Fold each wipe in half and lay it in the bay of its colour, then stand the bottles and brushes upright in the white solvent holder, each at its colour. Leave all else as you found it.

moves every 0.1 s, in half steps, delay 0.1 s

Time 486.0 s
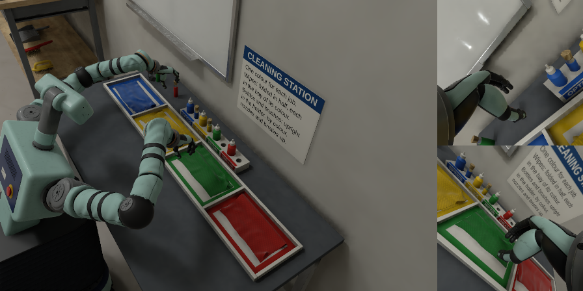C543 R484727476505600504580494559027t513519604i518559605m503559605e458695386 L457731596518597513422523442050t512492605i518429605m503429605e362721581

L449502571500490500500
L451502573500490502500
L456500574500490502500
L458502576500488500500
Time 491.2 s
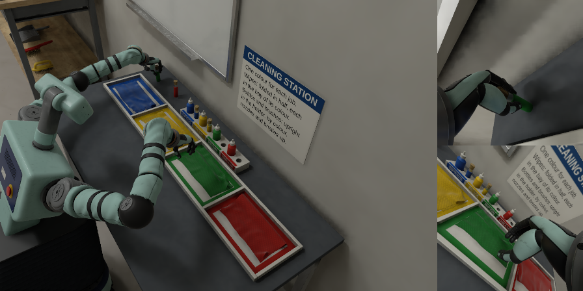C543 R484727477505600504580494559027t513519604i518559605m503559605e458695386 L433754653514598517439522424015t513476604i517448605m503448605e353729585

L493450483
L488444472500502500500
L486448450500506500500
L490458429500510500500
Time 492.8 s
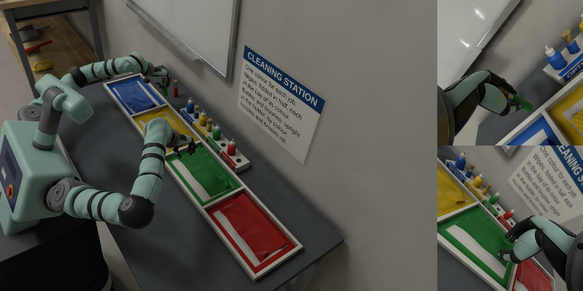C543 R484727477505600504580494559027t513519604i518559605m503559605e458695386 L451738596516598512420519443015t513476604i517448605m503448605e355724584

L548496423498512500500
L548496423498512500500
L545496430500512500500
L540496437500510500500
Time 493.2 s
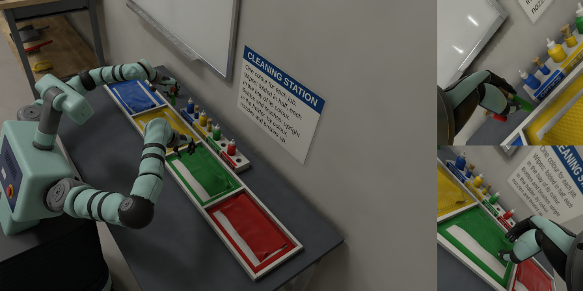C543 R484727477505600504580494559027t513519604i518559605m503559605e458695386 L463738579516598509415518450015t513476604i517448605m503448605e367723579

L533496449500508500500
L526496458500508498500
L520496467t500487496
L514496477500504500500
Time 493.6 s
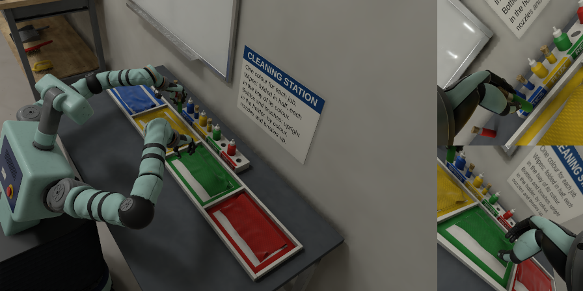C543 R484727476505600504580494559027t513519604i518559605m503559605e458695386 L471737567516598508412518456015t513476604i517448605m503448605e375723573

L506496487
hold
hold
hold
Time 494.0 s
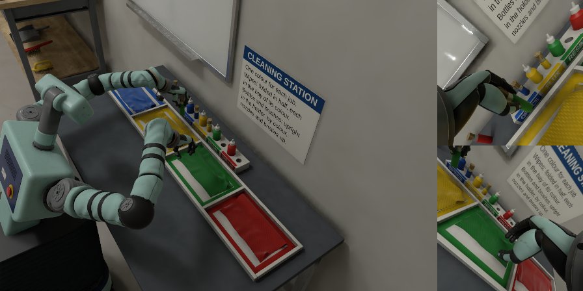C543 R484727476505600504580494559027t513519604i518559605m503559605e458695386 L474737564516598508411518458015t513476604i517448605m503448605e378723571

hold
hold
L496496503
hold
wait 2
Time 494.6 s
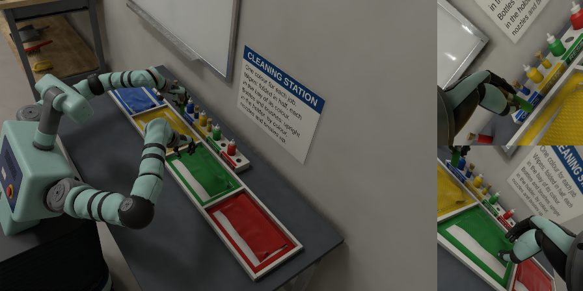C543 R484727476505600504580494559027t513519604i518559605m503559605e458695386 L473737564516598508411518458015t512476604i517448605m503448605e378723572

B500497500
B500488500
B499475500
B499462500
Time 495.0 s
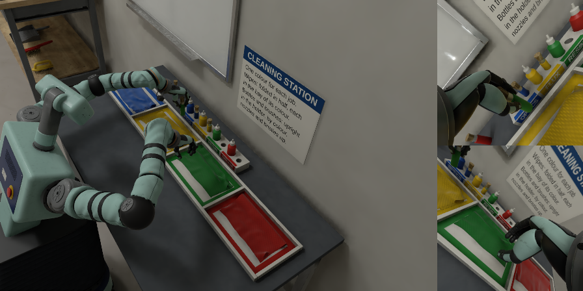C543 R485727475505600503580494559027t513519604i518559605m503559605e460695384 L475737562516598507411518458015t512476604i517448605m503448605e379723570

L504496489 B499451500
B499444500
B499441501
B499441501
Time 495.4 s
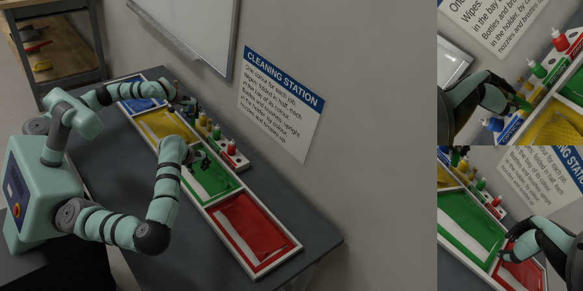C543 R499728455505600504580494559027t513519604i518559605m503559605e472695368 L489738543516598508411518458015t512476604i517448605m503448605e391723553

B498443500
B498448500
B499457500
B500469500
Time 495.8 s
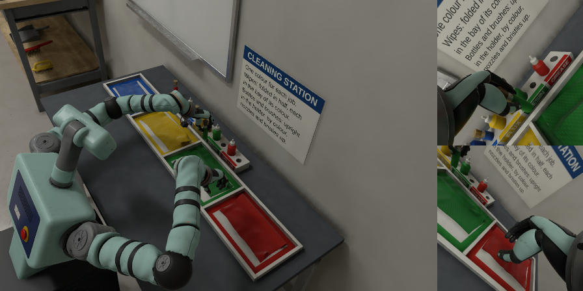C543 R513728435505600504580494559027t513519604i518559605m503559605e486695348 L503737523516598508411518458015t512476604i517448605m503448605e405723533

B500482500
hold
hold
hold
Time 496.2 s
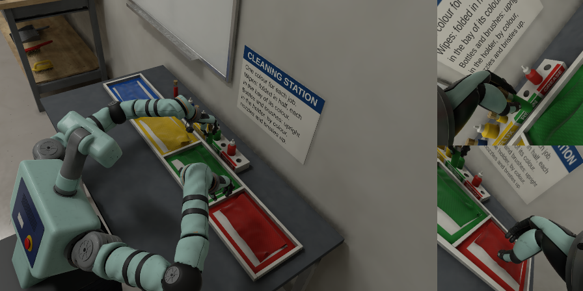C543 R517728431505600504580494559027t513519604i518559605m503559605e492694341 L506738519516598508411518458015t512476604i517448605m503448605e410723526

hold
L501496496500500500500
hold
hold
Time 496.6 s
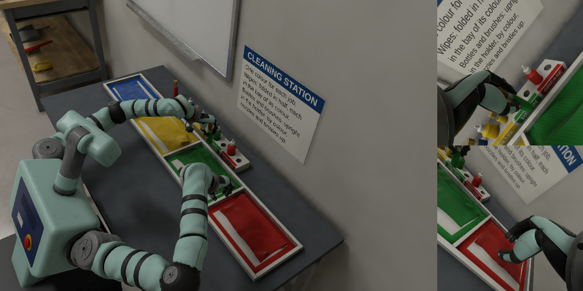C543 R517728431505600504580494559027t513519604i518559605m503559605e491695340 L507738519516598508411518458015t512476604i517448605m503448605e411723526

L509498504
L525502505502500502500
L536506507
L539510511502500502500
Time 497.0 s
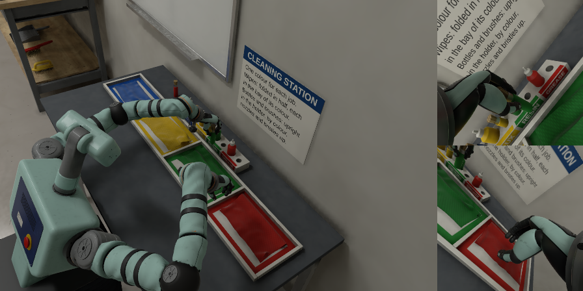C543 R517727431505600504580494559027t513519604i518559605m503559605e491695340 L511738520515599508411517458015t512476604i517448605m503448605e413723524

L538512515504500499500
L534512516
L527512515
L519510513
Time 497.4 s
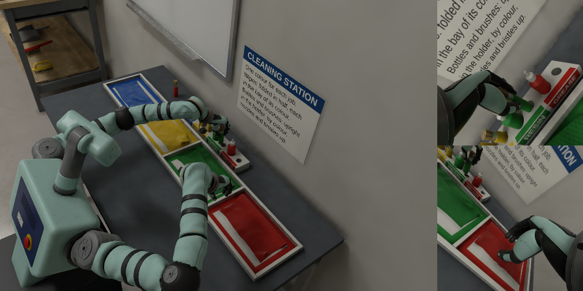C543 R517728431505600504580494559027t513519604i518559605m503559605e491695340 L519741523514598510411517458015t512476604i517448605m503448605e420723517

L507506507
L500500502
hold
L496496499
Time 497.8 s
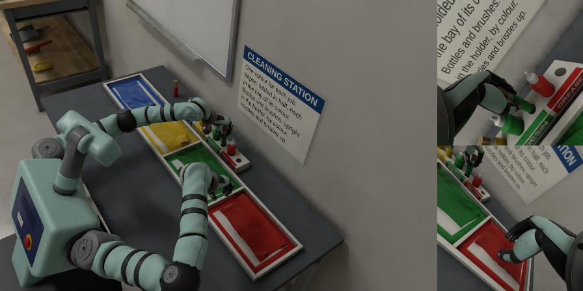C543 R517727431505600504580494559027t513519604i518559605m503559605e491695340 L522743525515598510411518458015t512476604i517448605m503448605e422723514

hold
hold
hold
L495496497
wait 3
L496500501
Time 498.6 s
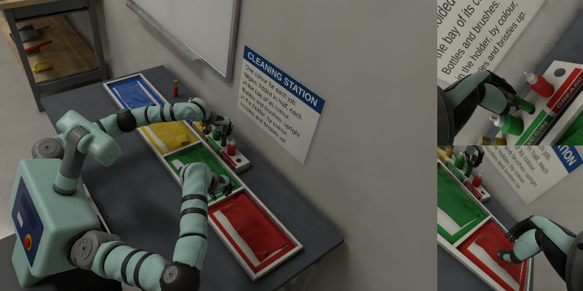C543 R517727431505600504580494559027t513519604i518559605m503559605e491695340 L522743524515598510411518458015t512476604i517448605m503448605e422724514

L496502501
L496502501
L496504501
L496506499
